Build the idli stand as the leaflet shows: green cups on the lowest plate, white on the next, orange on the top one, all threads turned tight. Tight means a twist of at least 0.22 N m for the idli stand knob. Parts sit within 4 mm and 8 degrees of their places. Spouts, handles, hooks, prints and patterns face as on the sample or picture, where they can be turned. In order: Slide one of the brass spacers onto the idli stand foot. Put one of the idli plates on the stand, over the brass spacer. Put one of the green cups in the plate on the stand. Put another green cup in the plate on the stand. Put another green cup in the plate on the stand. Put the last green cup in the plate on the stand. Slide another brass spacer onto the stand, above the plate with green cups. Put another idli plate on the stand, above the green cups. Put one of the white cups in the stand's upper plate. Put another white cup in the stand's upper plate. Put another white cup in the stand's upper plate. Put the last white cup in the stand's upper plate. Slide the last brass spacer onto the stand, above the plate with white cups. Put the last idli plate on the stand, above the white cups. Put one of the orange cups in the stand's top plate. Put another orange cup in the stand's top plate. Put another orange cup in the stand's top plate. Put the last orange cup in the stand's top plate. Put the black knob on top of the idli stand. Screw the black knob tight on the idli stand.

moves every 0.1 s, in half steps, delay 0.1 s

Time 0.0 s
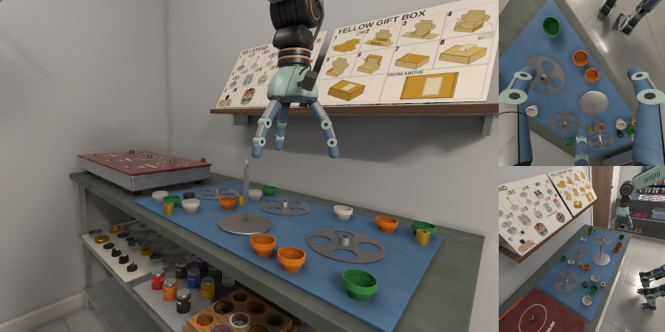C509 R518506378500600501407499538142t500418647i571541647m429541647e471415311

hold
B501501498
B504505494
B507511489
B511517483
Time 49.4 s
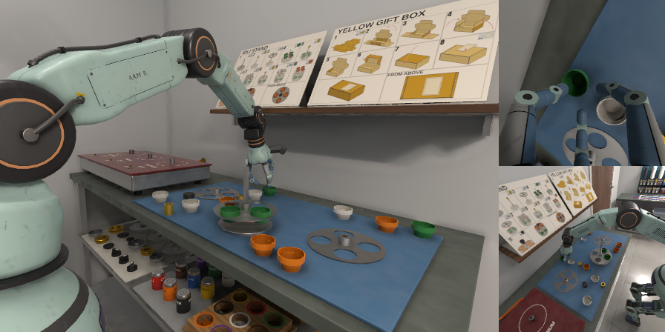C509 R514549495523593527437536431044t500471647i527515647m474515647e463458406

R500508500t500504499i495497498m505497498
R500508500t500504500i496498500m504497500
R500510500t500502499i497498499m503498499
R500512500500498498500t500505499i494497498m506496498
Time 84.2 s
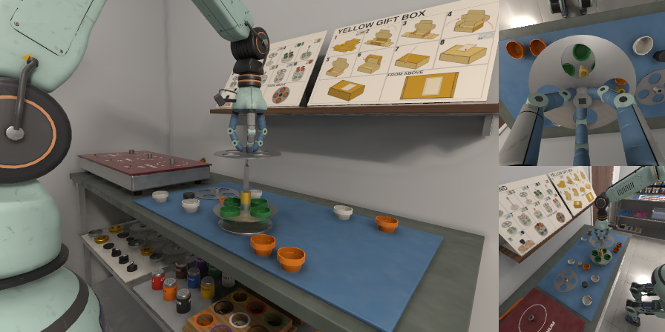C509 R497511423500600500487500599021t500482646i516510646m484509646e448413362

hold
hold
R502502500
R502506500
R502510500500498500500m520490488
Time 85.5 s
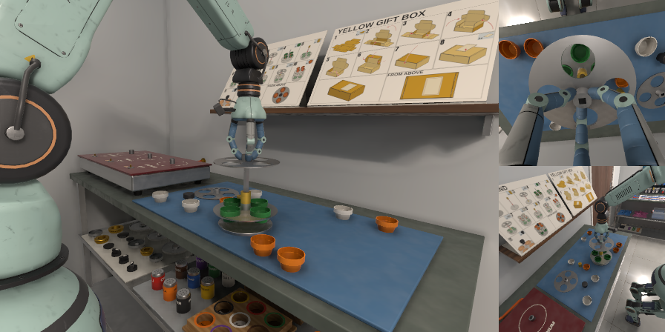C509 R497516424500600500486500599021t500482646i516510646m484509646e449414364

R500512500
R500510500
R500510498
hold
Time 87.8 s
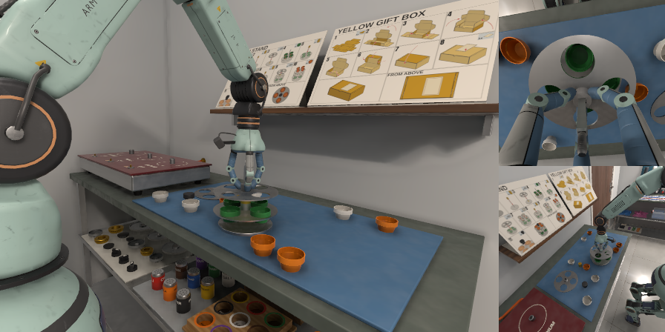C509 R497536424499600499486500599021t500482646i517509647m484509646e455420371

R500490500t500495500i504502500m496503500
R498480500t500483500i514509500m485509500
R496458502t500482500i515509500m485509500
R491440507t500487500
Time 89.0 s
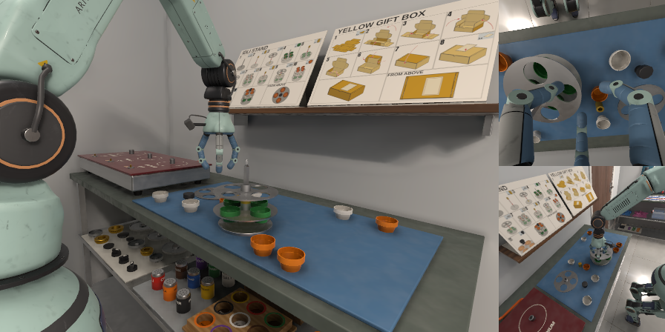C509 R475527437500600499486501599062t500461647i534519647m466519646e446417372

R437566536
R439566536
R447560533
R456550526
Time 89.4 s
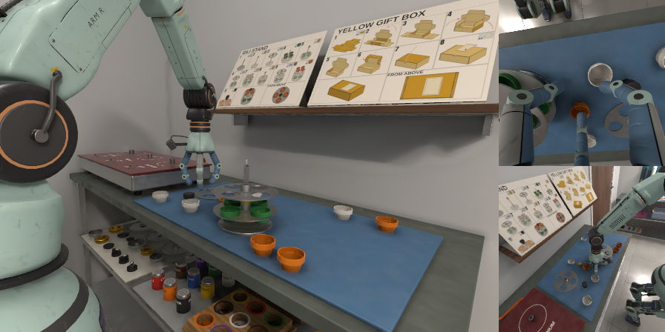C509 R461541446500600499486501599062t500461647i534519647m466519646e444422383

R467536517
R479522512
R492510505
hold
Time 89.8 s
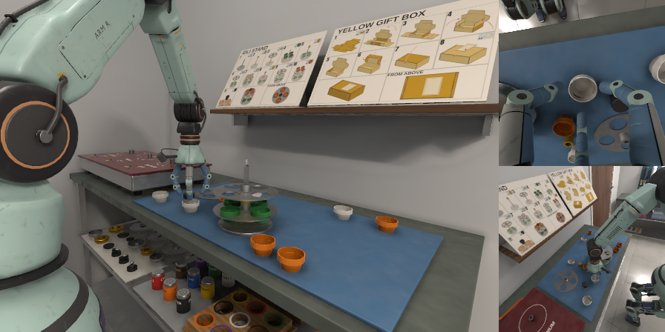C509 R453549450500600499486501599062t500461647i534519647m466519646e443427389

hold
R500500500
hold
R500506500502500500500
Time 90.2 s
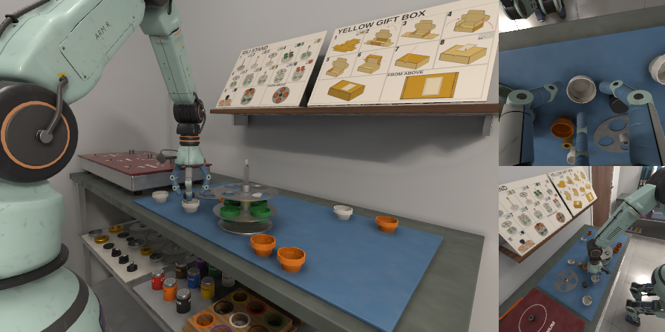C509 R453550451500600500486500599062t500461647i534519647m466519646e443427390

R502512500
R502520500
R502526500
R500522500
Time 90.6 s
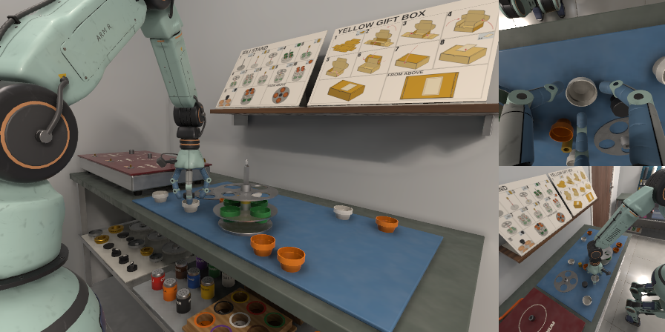C509 R453553451500600501486499599062t500461647i534519647m466519646e443428391

R500514500
R500508500
hold
hold
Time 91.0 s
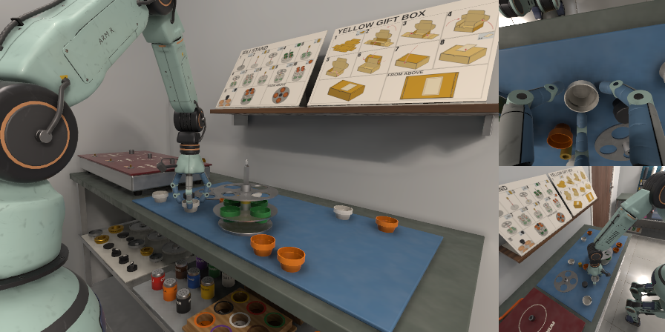C509 R453556451500600500486499599062t500461647i534519647m466519646e444430393

hold
Rt500505500i495497500m504498501
hold
Rt500505500i495497500m504498500
Rt500505500i495497500m505497500
Rt500505500i495497500m505497500
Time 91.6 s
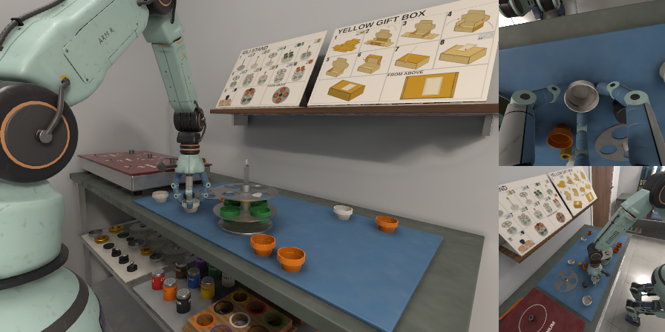C509 R454556451500600501486499599053t500466647i529517647m470518647e444430393

Rt500501499i498499499m501499499
Rt500504499i494496498m505497498
Rt500508497i489494495m510494496
Rt500510497i488493495m512493496
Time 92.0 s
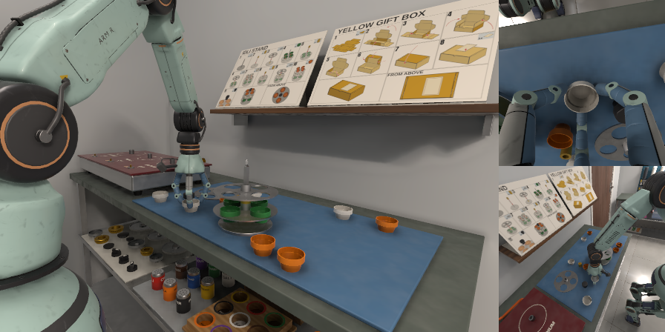C509 R454556451500600501486499599049t500467647i528516647m471517646e444430393

hold
R500494500i489494496
R502484500
R508466495
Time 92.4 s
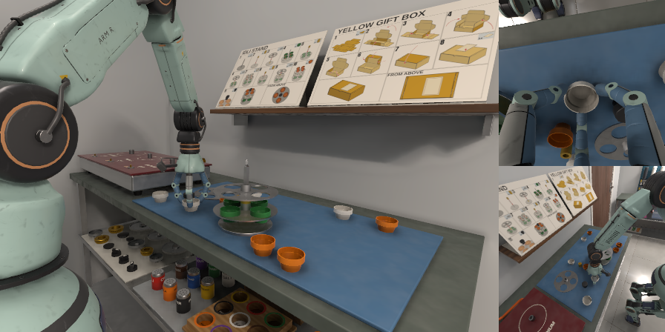C509 R454555451500600500486499599048t500468646i527516646m472516646e444430392

R517446490500502500500
R529430485
R542422480500502500500
R554424473500504500500
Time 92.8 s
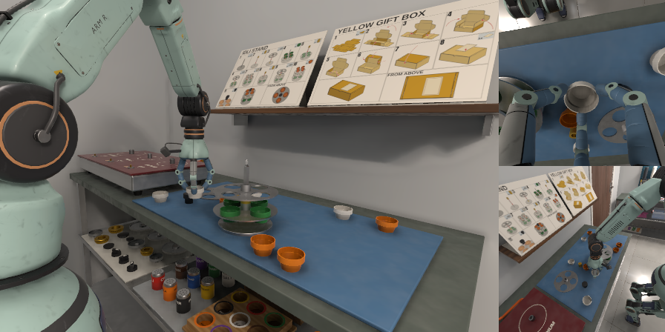C509 R458542448500600501487499599048t500468646i527516646m471516646e444424385

R562426470
R569436466498502500500
R577450463498502500500
R577472463500502500500
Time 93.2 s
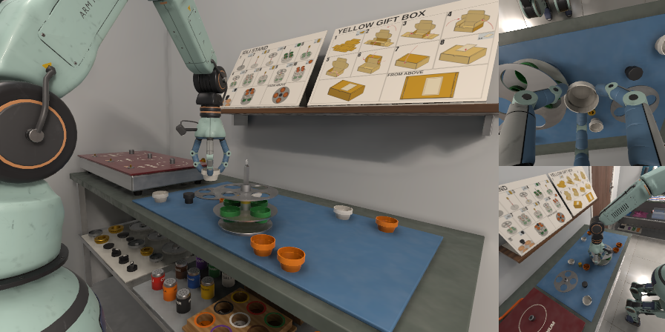C509 R472527441499600501489499599048t500468646i527516646m471516646e445418374

R569500466500504500500i490493496m511494496
R556514473
R535518485
R515514493
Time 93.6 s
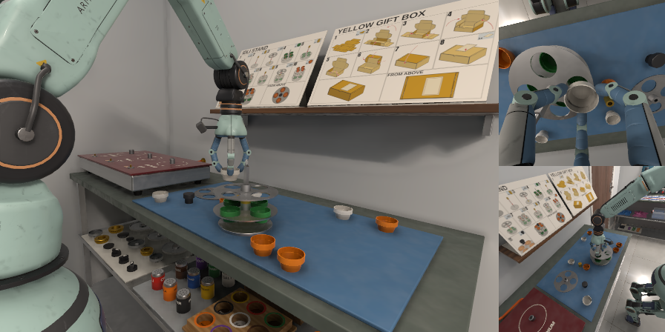C509 R486527434499600501491499600048t500468646i527515646m472516646e449417371

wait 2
R500500500
hold
R502504500498500498500
R500510502498498496500
